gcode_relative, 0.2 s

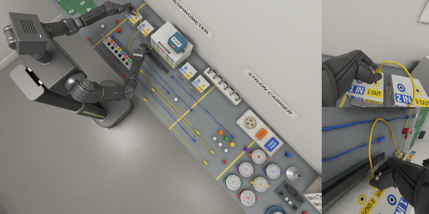R 592 -95 54, 74 -26 -62, 0 92 -39, 2, tips 12 30 104, 13 52 106, 6 38 53, -8 37 47, -18 35 43. L 677 153 162, 34 -64 -69, -89 -46 -1, 3, tips 13 -27 104, 13 -49 106, 5 -37 54, -8 -35 49, -18 -34 44. Base. Camera 221 -631 1428, 9 10 -99, 74 -67 0

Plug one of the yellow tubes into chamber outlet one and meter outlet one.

T1 G91 G1 X0.9 Y0.5 Z-0.6 A0.0 B0.0 C0.0 S0.0
T1 M100 (thumb) -1.0 -4.1 2.0
T1 M100 (index) -0.9 4.9 1.9
T1 M100 (middle) 0.1 0.0 2.1
T2 G91 G1 X0.2 Y-0.1 Z-1.8 A0.0 B0.0 C0.0 S0.0
T2 M100 (thumb) 0.0 -2.1 -0.9
T2 M100 (index) 0.0 2.4 -1.7
T2 M100 (ring) 0.0 -0.2 -1.0
T2 M100 (little) -0.3 0.0 -1.1
